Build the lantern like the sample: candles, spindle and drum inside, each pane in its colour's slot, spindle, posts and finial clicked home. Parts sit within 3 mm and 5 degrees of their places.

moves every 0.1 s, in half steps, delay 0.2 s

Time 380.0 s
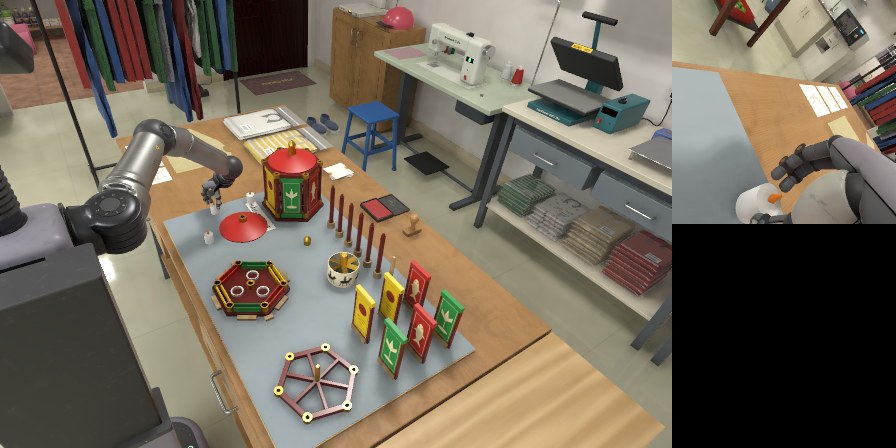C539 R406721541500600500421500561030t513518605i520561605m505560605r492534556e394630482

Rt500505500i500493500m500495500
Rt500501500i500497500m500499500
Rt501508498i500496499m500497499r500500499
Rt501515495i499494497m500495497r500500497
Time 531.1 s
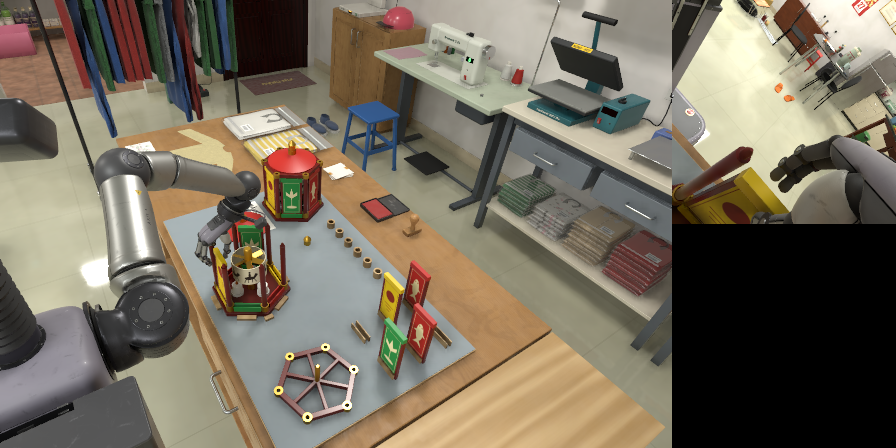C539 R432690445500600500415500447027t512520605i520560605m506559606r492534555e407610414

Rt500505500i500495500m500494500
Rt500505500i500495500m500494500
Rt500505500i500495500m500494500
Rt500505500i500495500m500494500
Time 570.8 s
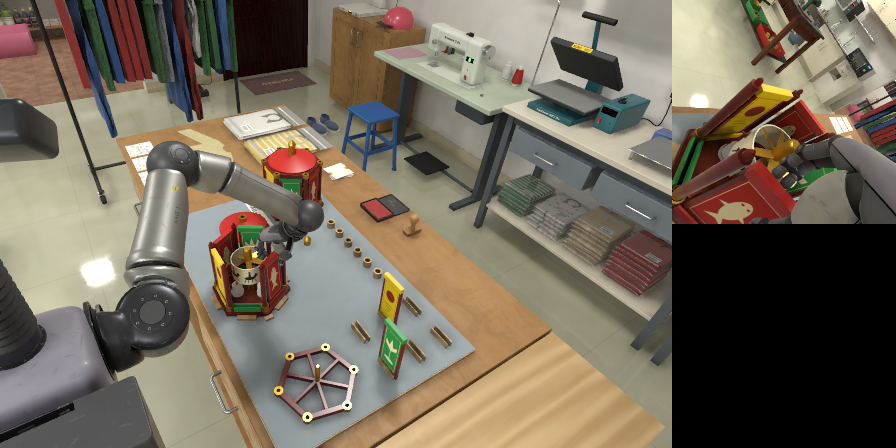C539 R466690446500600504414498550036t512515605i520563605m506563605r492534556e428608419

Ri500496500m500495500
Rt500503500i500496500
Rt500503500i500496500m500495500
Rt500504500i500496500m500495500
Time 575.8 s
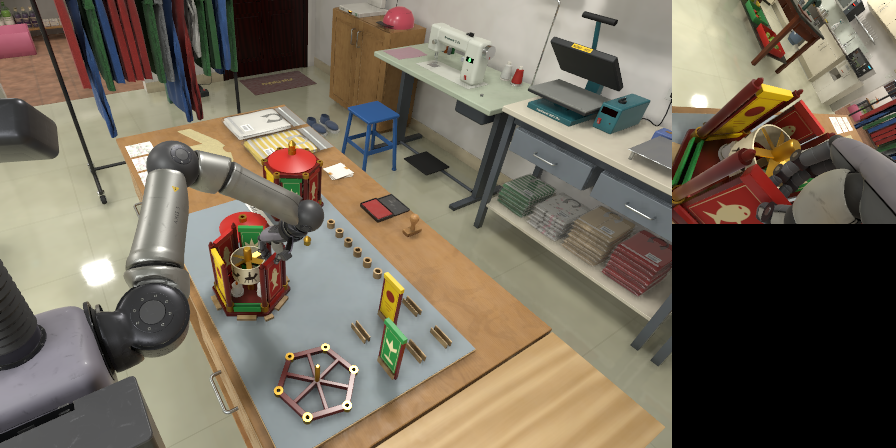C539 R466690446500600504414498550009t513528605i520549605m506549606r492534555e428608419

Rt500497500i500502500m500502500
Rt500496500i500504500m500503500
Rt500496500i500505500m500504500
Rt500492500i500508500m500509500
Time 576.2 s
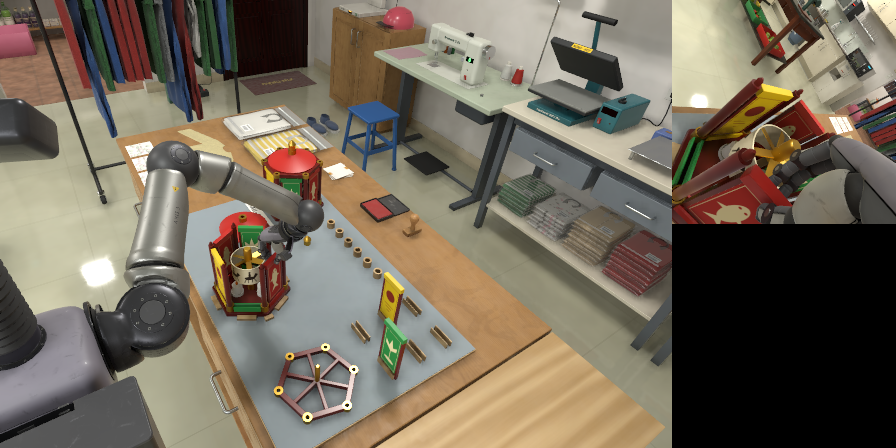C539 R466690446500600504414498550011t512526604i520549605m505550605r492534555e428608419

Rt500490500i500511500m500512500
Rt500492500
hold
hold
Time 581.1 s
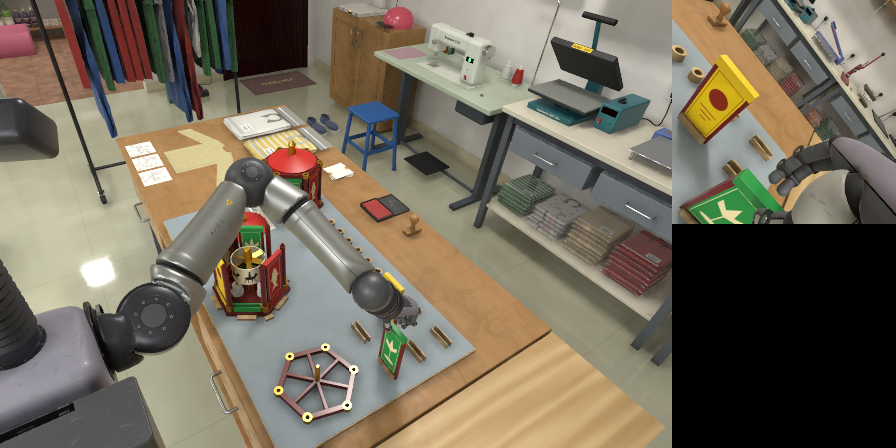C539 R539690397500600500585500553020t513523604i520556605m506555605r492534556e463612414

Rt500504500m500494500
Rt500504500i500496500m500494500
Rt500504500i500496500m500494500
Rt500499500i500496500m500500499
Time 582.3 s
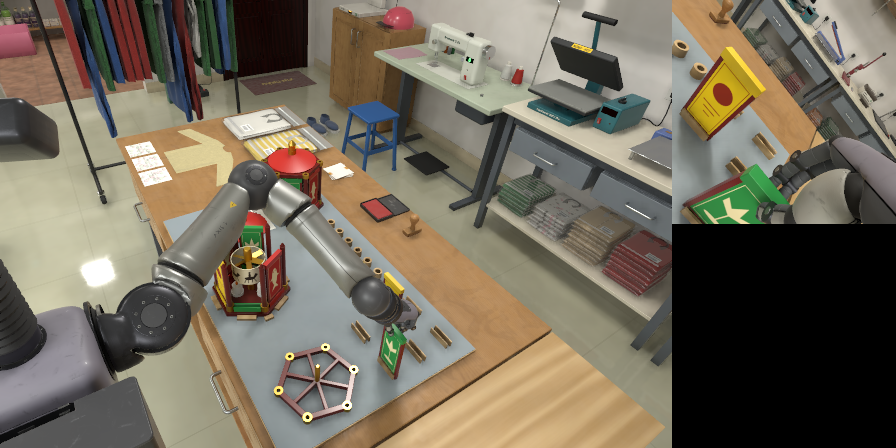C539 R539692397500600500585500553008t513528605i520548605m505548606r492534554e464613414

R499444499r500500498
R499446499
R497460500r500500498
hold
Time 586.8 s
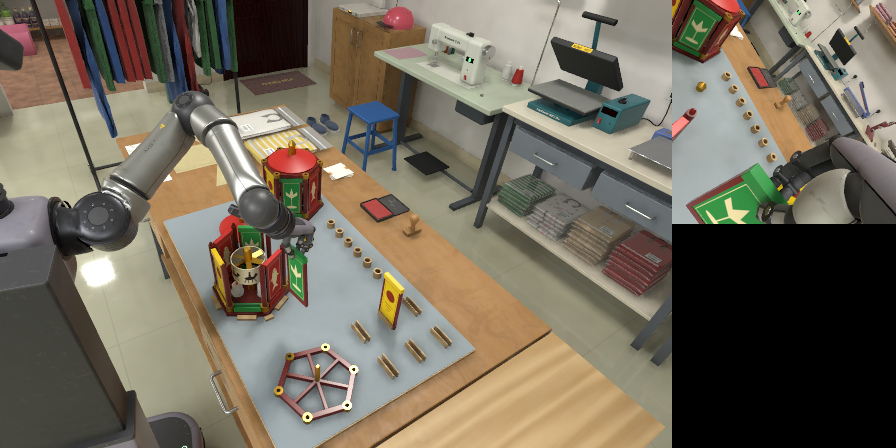C539 R481660423501600500565499576008t513528605i519549605m504547605r492536547e427603463

R388408539501420501500e388396456
R391420544501420501500e373398443
R399450545500426500500t498512496e378414439
R412482544500434500500e403442451
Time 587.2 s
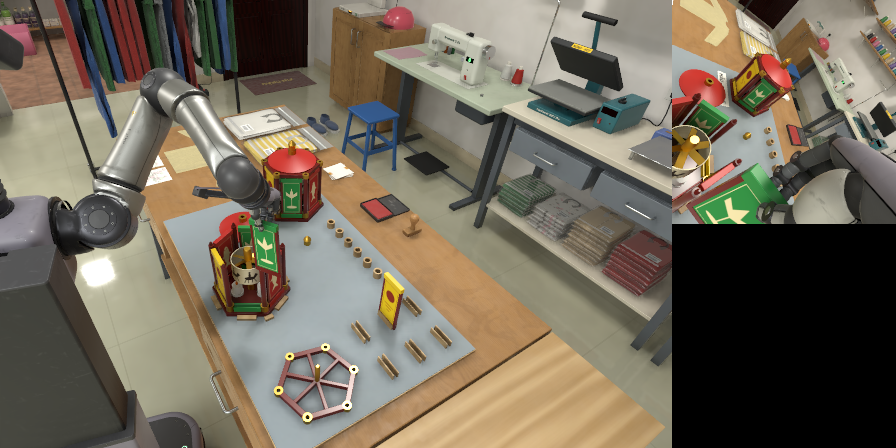C539 R464645429501600501526499596008t513528605i519549605m504547605r492536547e415590460

R438516533500452500500e442470472
R461538523500470500500
R483536511
hold
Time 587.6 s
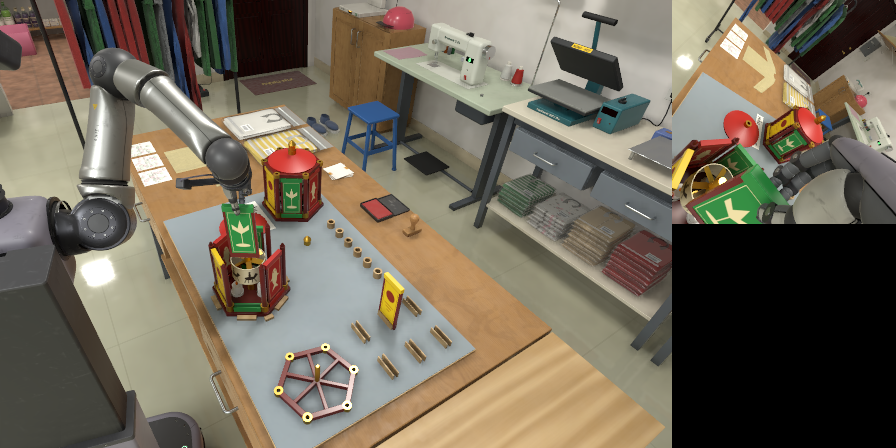C539 R451642435501600501492499600008t512527605i519548605m504547605r492536547e398579452

hold
hold
hold
hold
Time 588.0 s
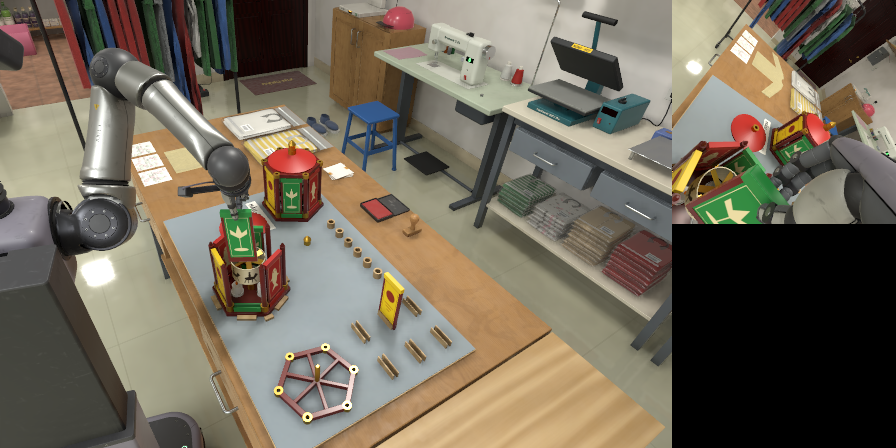C539 R449646436501600501489499599008t512527605i519548605m504547605r492536547e398579452

R500516503497500503500
R500536506494500505500
R498564504
R500586503
R499604501499502501500
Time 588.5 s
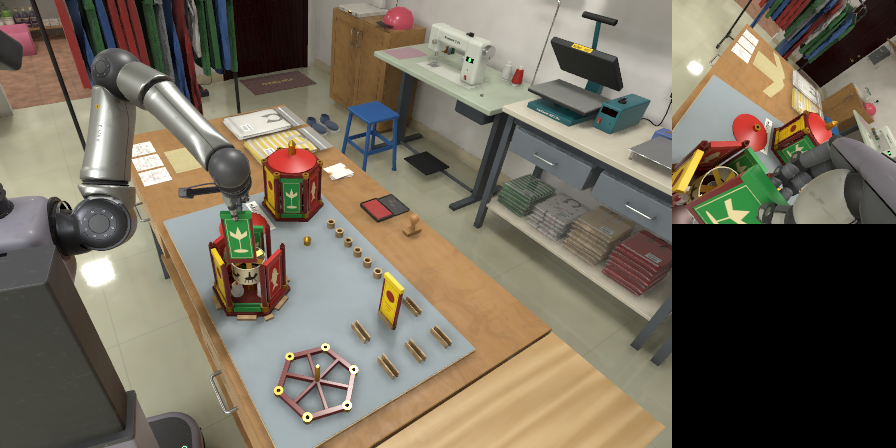C539 R449648436499600500489500599008t512527605i519548605m504547605r492536547e399580453

R497614500
R496618498
R496616498
R496600498
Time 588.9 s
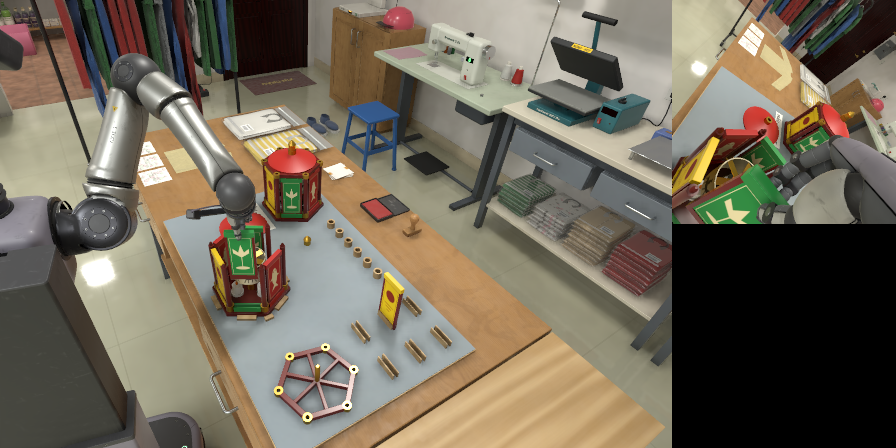C539 R450663437498600499489501599008t512527605i519548605m504547605r492536547e407582454

R497578500
R497548500
hold
hold
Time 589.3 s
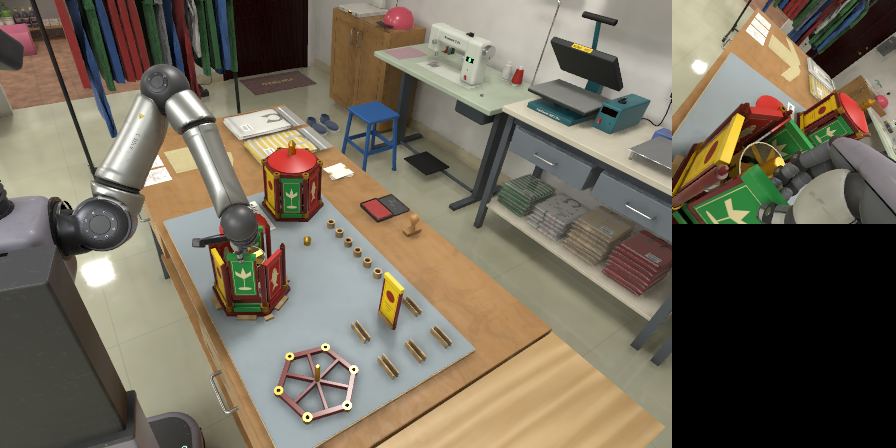C539 R450681436497600499489501599008t512527605i519548605m504547605r492536547e419586453

hold
hold
R499500501500498500500
R500500503500496500500
R499502501
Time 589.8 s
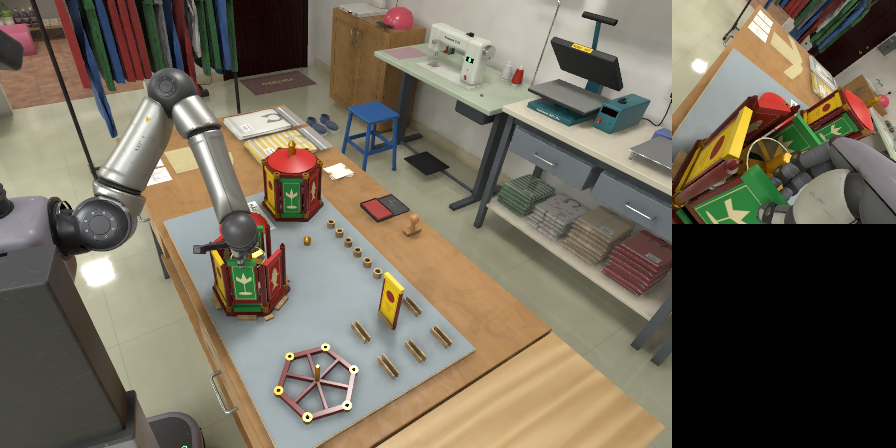C539 R450684437498600499489501599008t512527605i519548605m504547605r492536547e422587453

R499504501
R497512500
R497520500
R497528497501500499500e529508487
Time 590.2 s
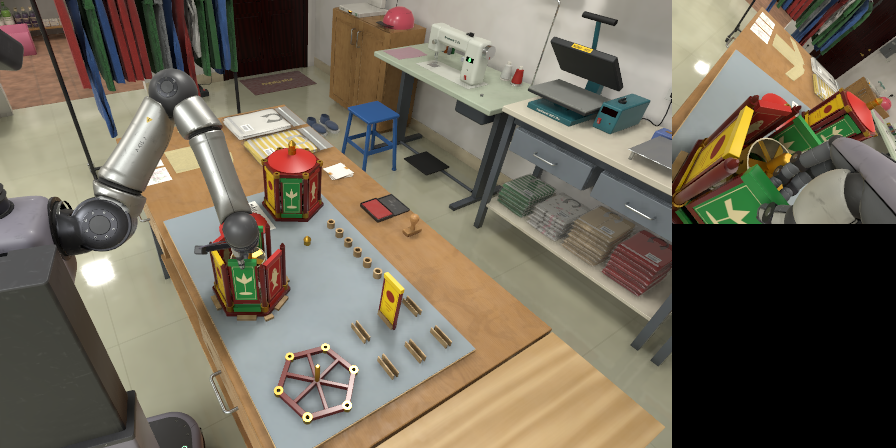C539 R450684437498600499488501599008t512527605i519548605m504547605r492536547e422588453

R497532497
R497524497
R497514497501500499500
hold
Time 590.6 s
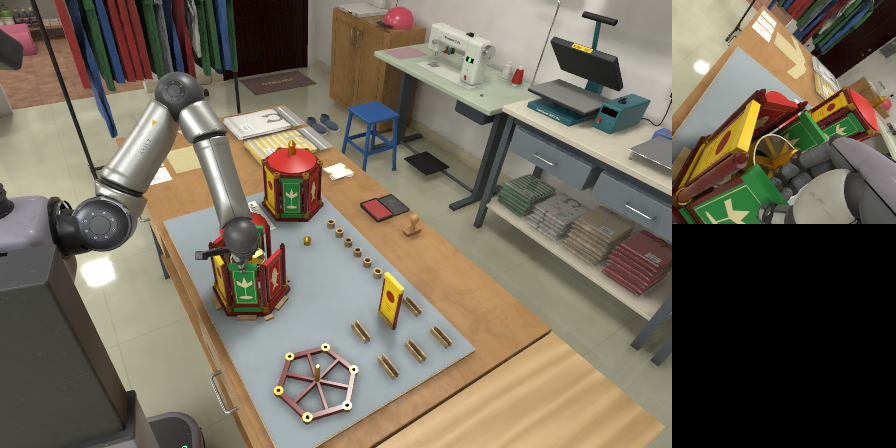C539 R450688437498600499488501599008t512527605i519548605m504547605r492536547e426589451

hold
hold
Rt500509498m500494497
Rt500503499i500499499m500498499
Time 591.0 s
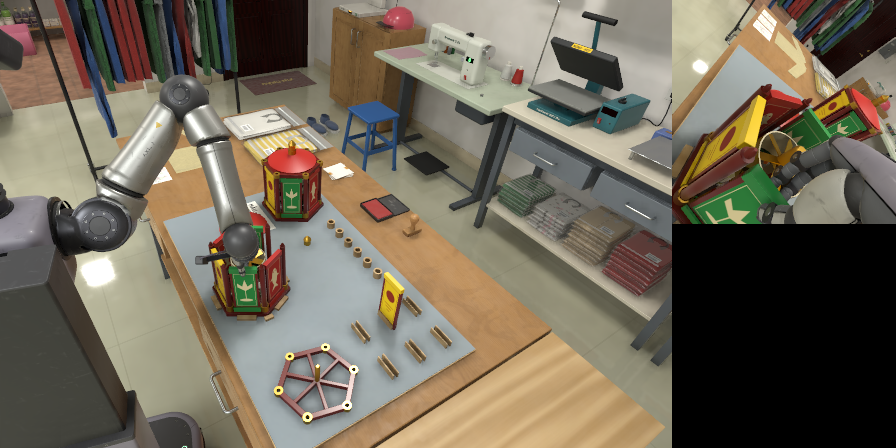C539 R450690436498600500488500599008t512527605i519548605m504546605r492536547e428590451

Rt500499500i500501500m500501500
Rt500498500i500503500m500502500
Rt500497500i500504500m500504500
Rt500496500i500505500m500504500
Rt500490499i500512500m500513500r500499504
Rt501491499i500511500m501513500
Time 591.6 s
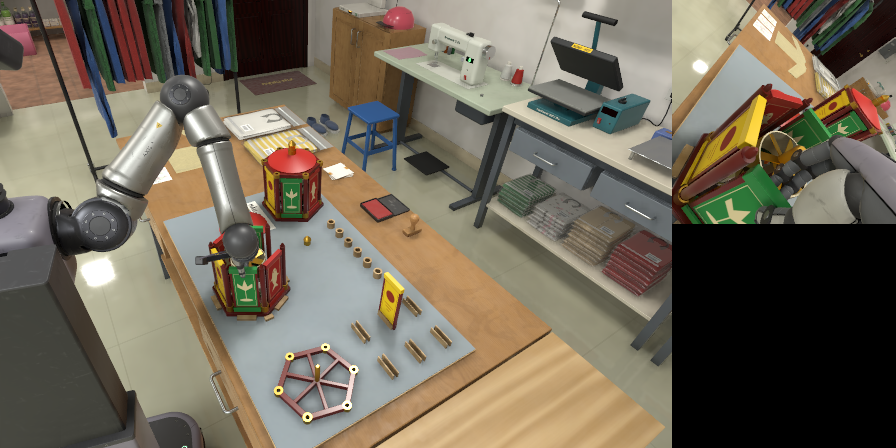C539 R450690436498600500488500599014t512524605i519551605m504549605r492536547e428590451

Rr500500505
Rt501497500m501505500r500499505
Ri501502500
Rr500499503
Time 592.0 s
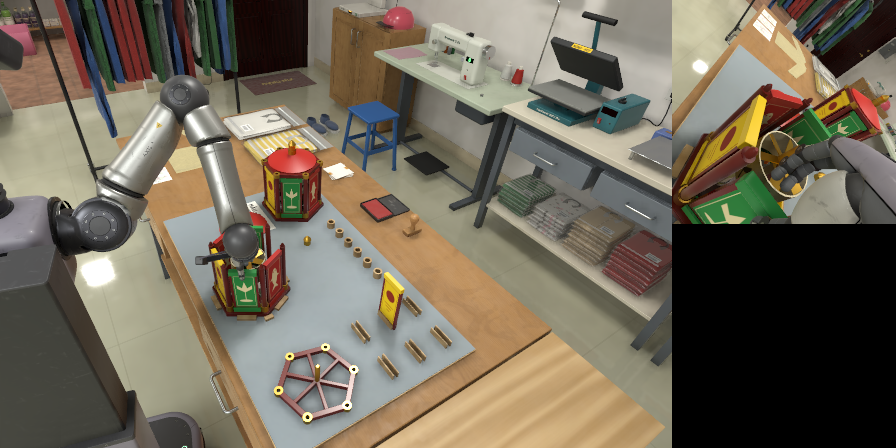C539 R450690436498600500488500599035t512515604i519562605m505562605r492535552e428590451

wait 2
Rt500505500i500496500m500496500
Rm500495500
Rt500505500i500496500
Rt500504500i500496500m500495500
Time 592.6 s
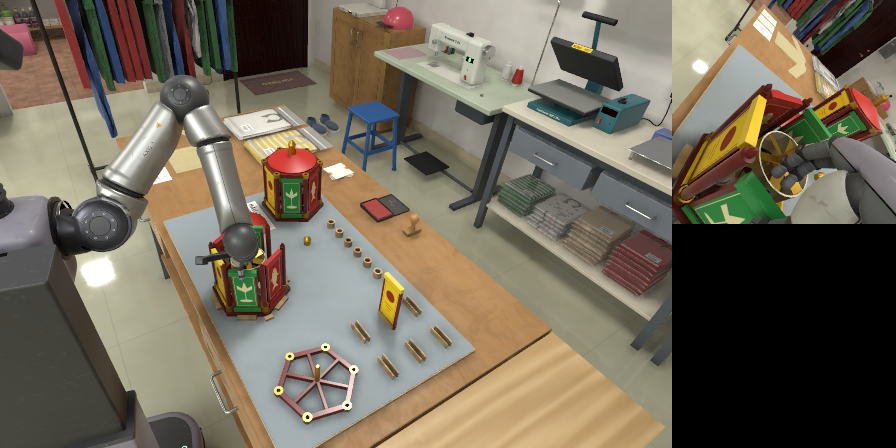C539 R450690436498600500488500599035t513515604i520563605m505563605r492534555e428590451

Rt500504500i500496500m500495500
Rt500504500i500496500
Rt500504500i500496500m500495500
Rt500504500i500496500m500495500
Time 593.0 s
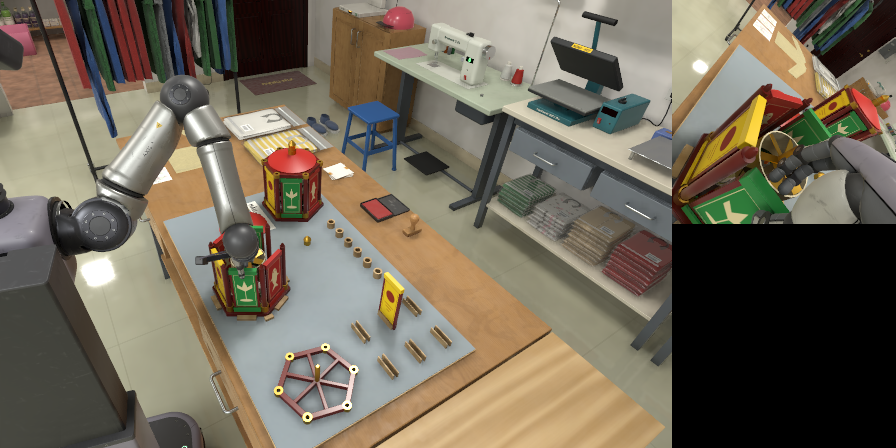C539 R450690436498600500488500599024t513521604i520558605m505556605r492534555e428590451

Rt500504500i500496500m500495500
Rt500504500i500496500m500495500
Rt500504500i500496500m500495500
Rt500505500i500496500m500495500
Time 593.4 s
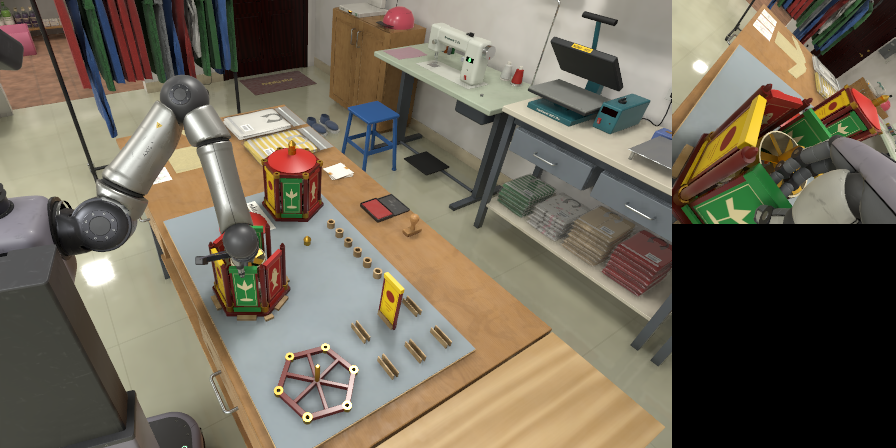C539 R450690436498600500488500599014t513525604i520553605m505551605r492534555e428590451

Rt499500500i500495500m500500499
Ri500497500m500501499
Rt500507498i499499499m500497498
Rt501512496i499498498m500494498r500500498
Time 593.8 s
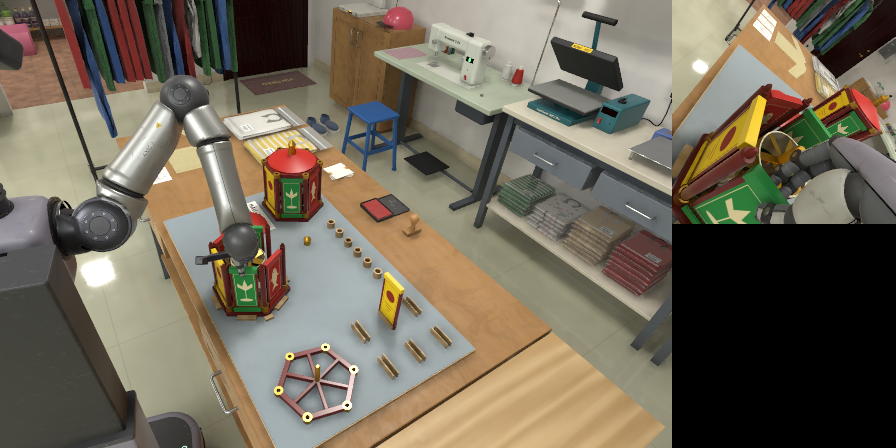C539 R450690436498600500488500599010t513527605i520549606m505548606r492534555e428590451

Rt501511497i499498499m500495499
Rt500502499i500498500m500499499r500500499
Rt500497501i501500501m500501500r500500501
Rt500495500i500501500m500503499
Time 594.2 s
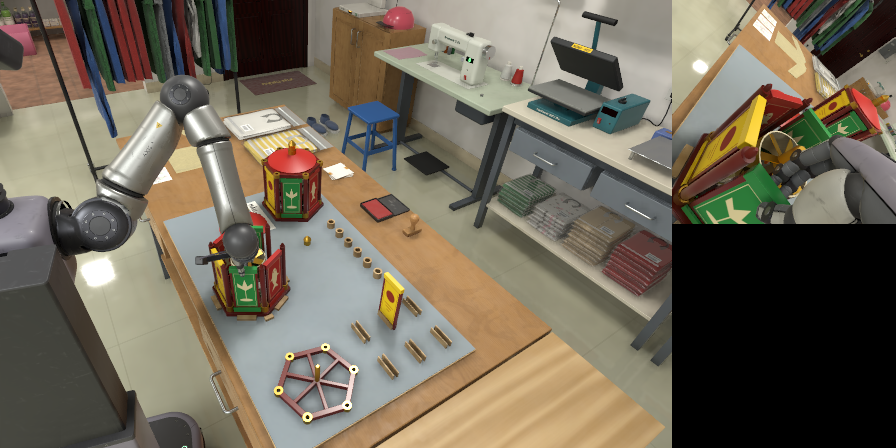C539 R450690436498600500488500599008t513528604i520550605m506548605r492534554e428590451

Rt500495500i500503500m500504500
Rt500495500i500505500m500505500
Rt500489500i500513500m500512501
Rt500492500i500512500m500512501
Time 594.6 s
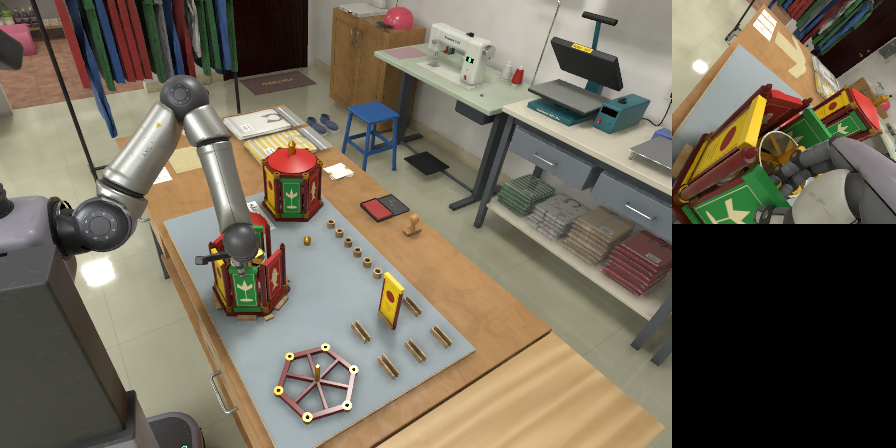C539 R450690436498600500488500599014t513524605i520550606m506550605r492534555e428590451

Rm500509500r500500501
hold
hold
hold
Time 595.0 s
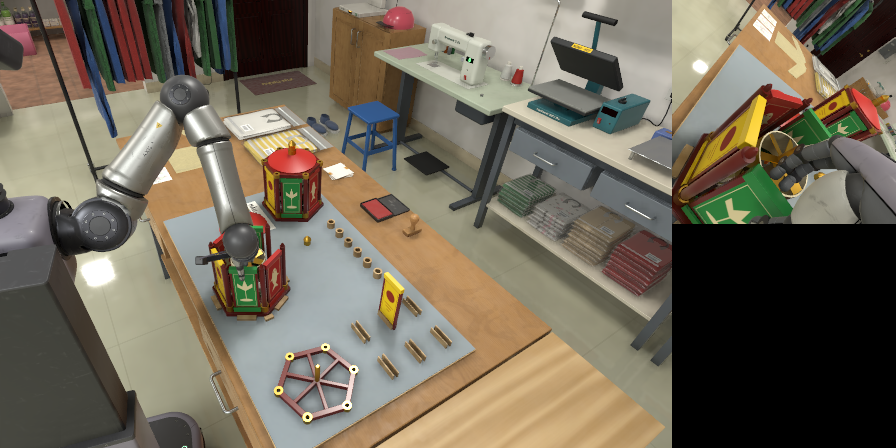C539 R450690436498600500488500599035t513515605i520563606m506562606r492534555e428590451

hold
Rt500501500
hold
hold
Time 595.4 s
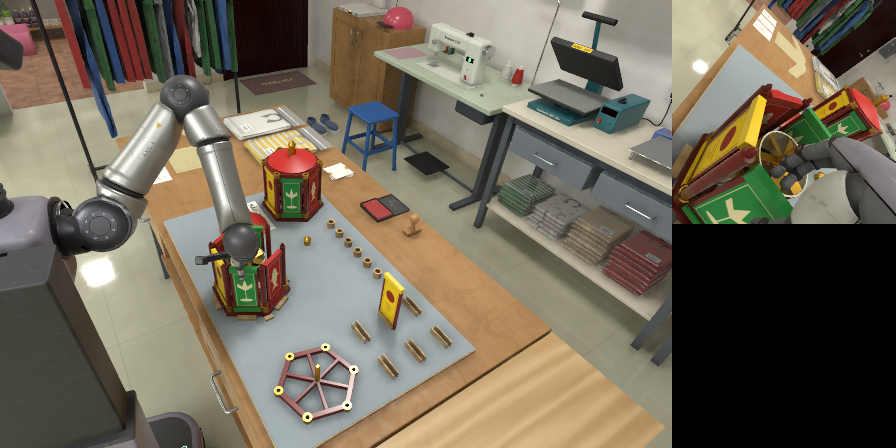C539 R450690436498600500488500599037t513514605i520564606m506563605r492534556e428590451

hold
hold
R497482500
R500464500t500504500i500495500m499496500
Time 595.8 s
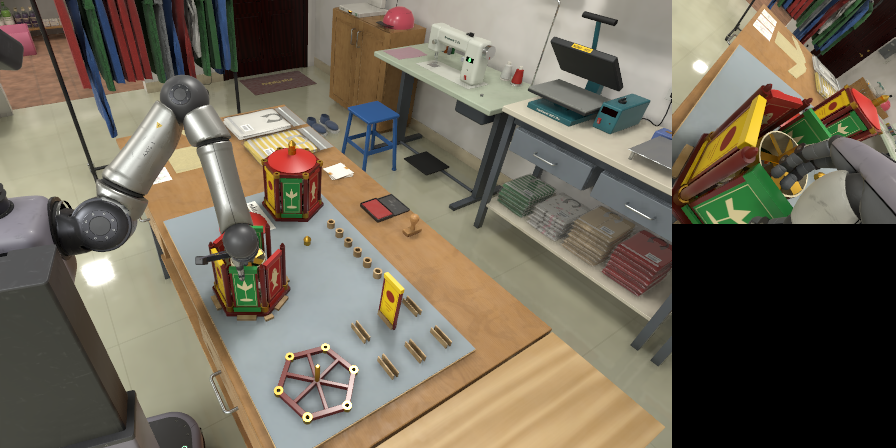C539 R450690436498600500488500599036t513515605i520564606m506563605r492534556e428590451

R511438500500504500500t500505499i499497499m499498499r500500499
R530424500500512500500t500504500i500496500m500497500r500499500
R569424498500526500500t500504500i499498500m500499500
R606434497500538500500t500507499i500496500m500497500r500500498
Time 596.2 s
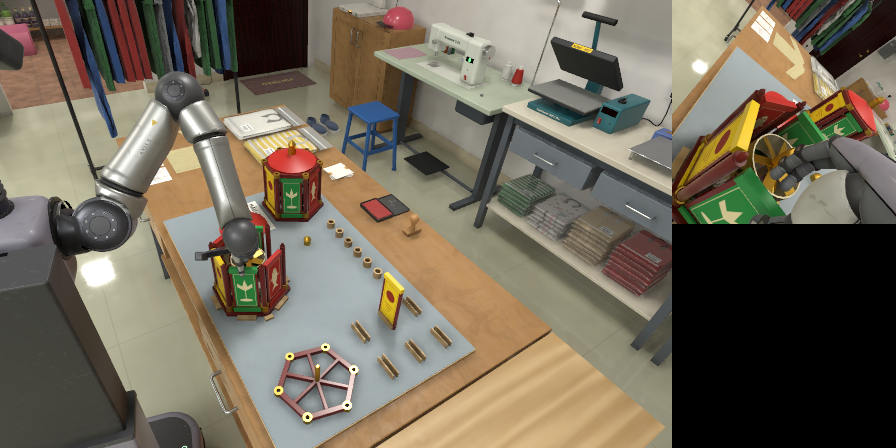C539 R450686436498600500488500599031t513518605i520561605m505561605r492534556e424588451

R636452493500548500500t500502500i500499500m500499500r500501500
R652466493501554499500t500498500e550520483
R657480493501556499500r500500501e560528479
R660488493500558497500e563534480
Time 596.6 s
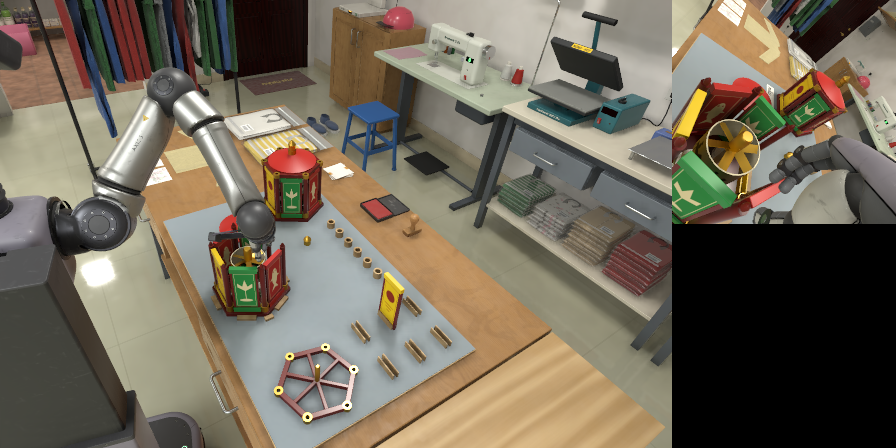C539 R464675436498600500506500600023t513523604i520558605m505559605r492534554e423587452

R660494493500558497500e566542482
R660498493500558497500e566548482
R662504494500558497500e567556481
R662510494500558497500e567564478
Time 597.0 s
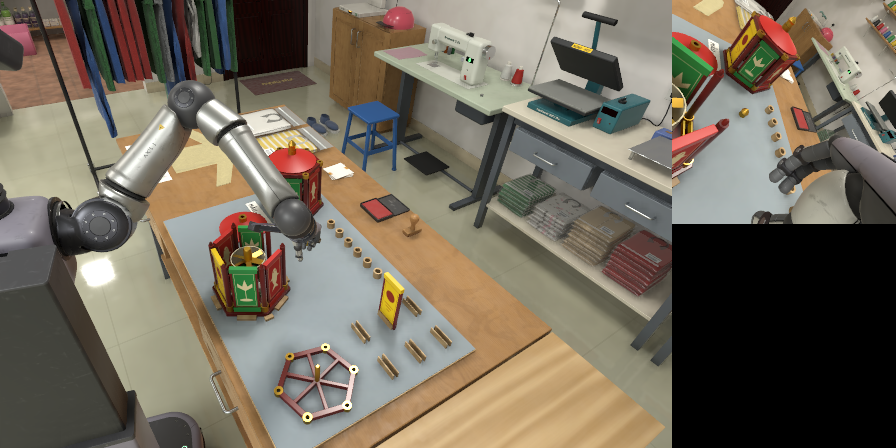C539 R490672434498600500536500593027t513520604i520559605m505559605r492534555e433592449

R660516493500558497500e567572475
R657524493500558497500e569582471
R649538495500554497500e566590466
R633550496500548497500e562596461
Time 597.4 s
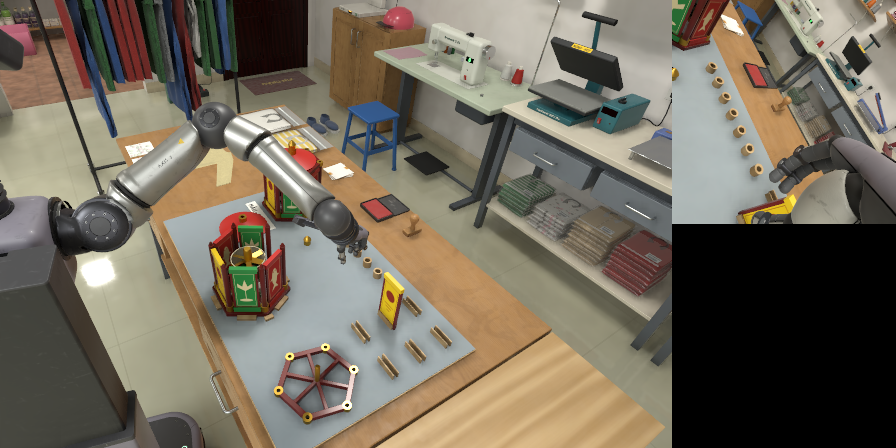C539 R516673433498600500563501577027t513519604i520559605m505559605r492534555e443602446

R596558498500536497500e546588470
R559556499500524497500e532572481
R527540500e517548492
hold
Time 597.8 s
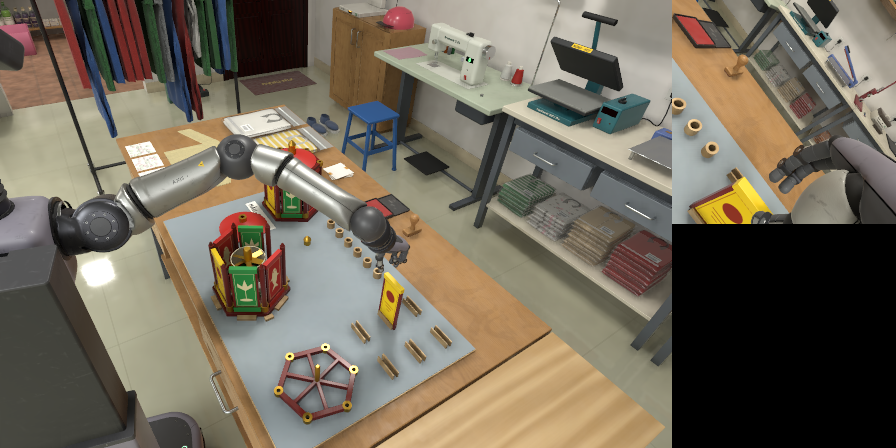C539 R538680432499600500582501558027t513519604i520559605m505559605r492534555e453616440

R501506499500502497500
hold
hold
hold
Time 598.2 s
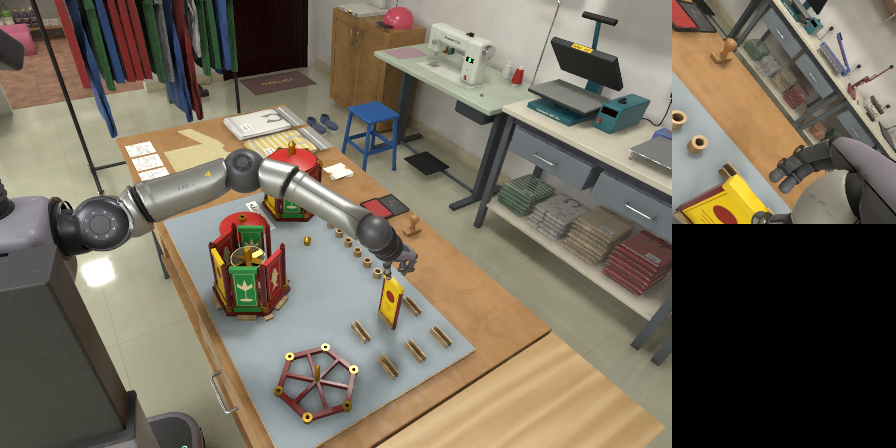C539 R542685432500600500585500553027t513519604i520559605m505559605r492534555e455622439

R496516501
R494530500t500505500i500496500m500497500
R496542498499498499500i500495500m500496500
R497540500t500505500i500495500m500496500
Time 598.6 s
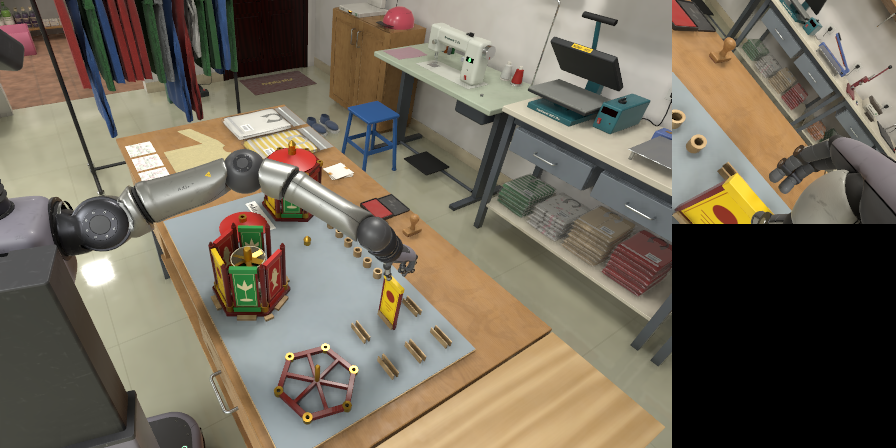C539 R542686432500600501585500553027t513520604i520559605m505559605r492534555e455622439

R497528500t500504500i500494500m500496500
R497514500500500500500t500504500i500494500m500496500
Rt500504500i500494500m500496500
Rt500504500i500494500m500496500
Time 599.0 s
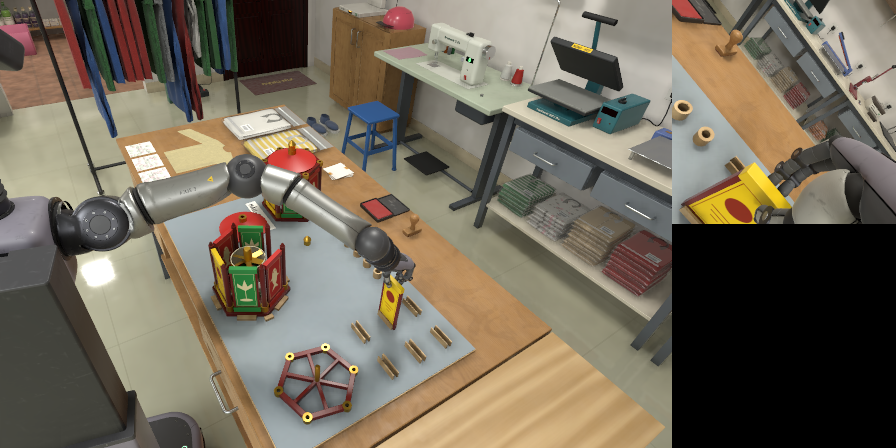C539 R542692432500600500584500554016t513525604i520552606m505554605r492534555e456624438

Rt500499500i500499500m500496501
Rm500496500
Rm500495500
Rt500501500m500494500
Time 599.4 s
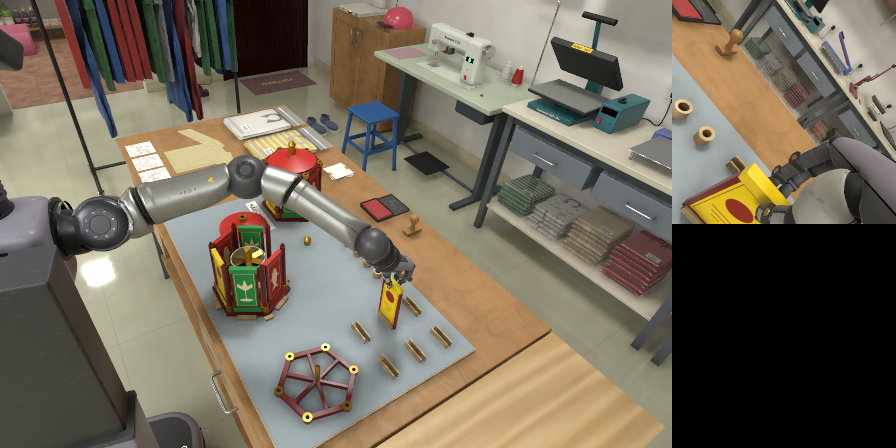C539 R542693432500600500584500554011t513526605i520549606m505550606r492534555e456625438

Rt500505499i499497499m500499499
R496496501t501510497i499495498m500498498r500500499
R497490503t501514496i499493498m500497497r500500497
R497478503t501513496m499495497
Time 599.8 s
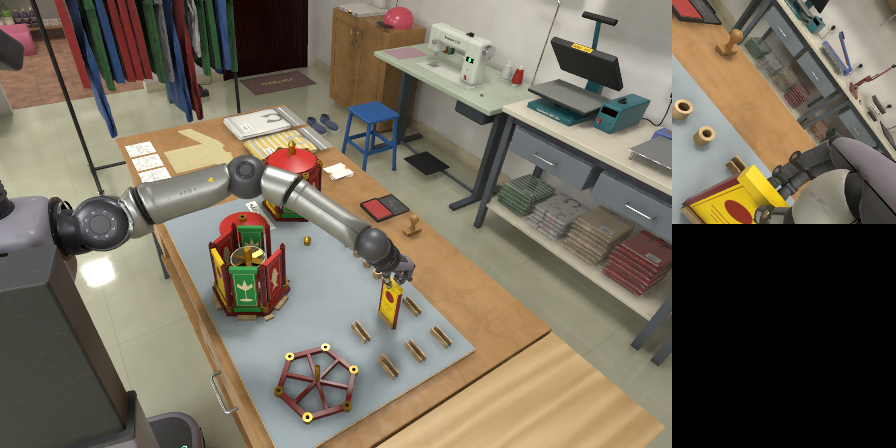C539 R542693432500600500584500554010t513525605i520548605m505547606r492534555e456625438

R497456500
R493434501r500500498
R474410510m500495498r500500498
R450390522r500500498
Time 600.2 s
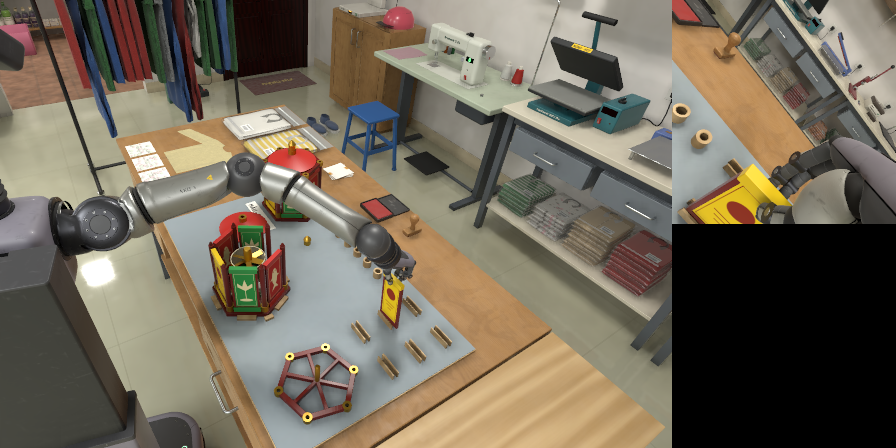C539 R542689432500600500584500554008t513527604i520547606m505548605r492534553e456624439

R417384537e429402561
R389388548r500500498
R371398555
R362408560
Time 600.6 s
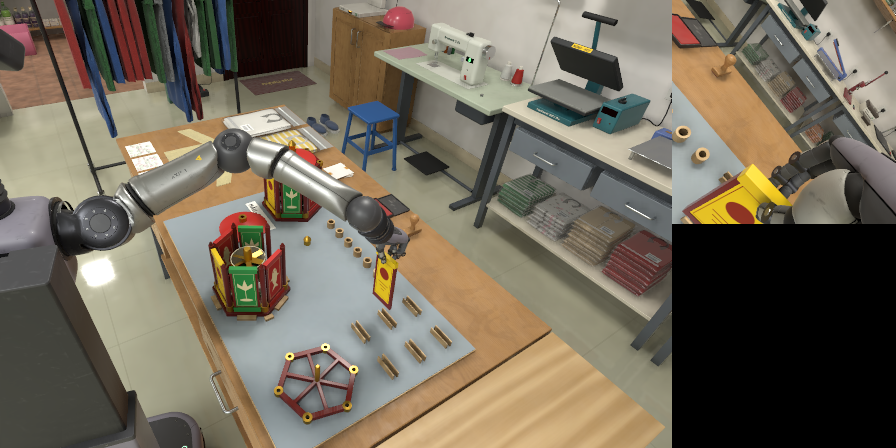C539 R534672436501600500585499553008t513527604i520547606m505548605r492534550e450614445

R356416563r500501498
R355420564
R352424564
R351428563
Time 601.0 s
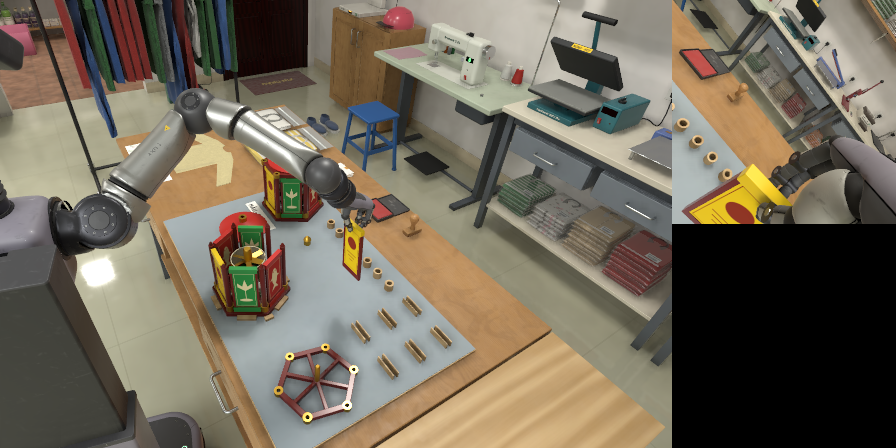C539 R513658445501600500585499553008t513527604i520547606m505548605r492534548e431599457

R349434564r500501499
R348442565
R351458566
R359476560
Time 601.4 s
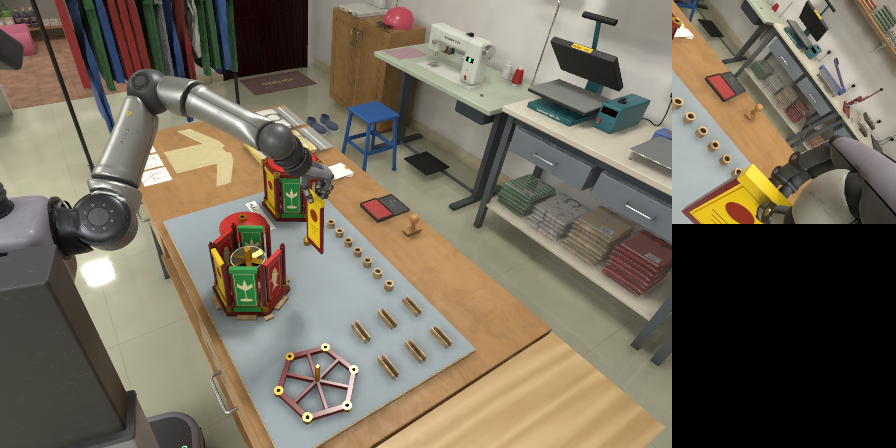C539 R490646455501600500585499553008t513527604i520547606m505548605r492535547e406593466

R389504546
R427524530
R463528513
hold
